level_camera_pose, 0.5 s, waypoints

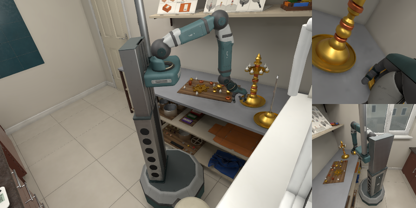R 468 766 1107, 3 99 13, 99 -2 -11, 30, tips 15 16 125, 15 78 125, 7 44 74. Base. Camera 865, -8 53 84, 99 15 0
R617692527503599513599498489030t500500500i500500500m500500500 B500500500

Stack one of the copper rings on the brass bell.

R611694567500595531600500499030
